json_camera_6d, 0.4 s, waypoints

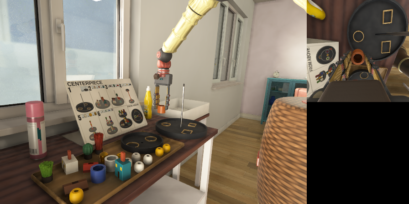R 47 21 1049, -5 98 18, 89 12 -43, 45. Base. Camera 361, 4 -98 -19
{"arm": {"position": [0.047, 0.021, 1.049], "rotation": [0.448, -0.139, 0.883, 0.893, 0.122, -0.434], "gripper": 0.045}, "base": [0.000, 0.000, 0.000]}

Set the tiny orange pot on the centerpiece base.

{"arm": {"position": [0.080, 0.061, 1.114], "rotation": [0.431, -0.146, 0.891, 0.901, 0.123, -0.416], "gripper": 0.042}, "base": [0.000, 0.000, 0.000]}
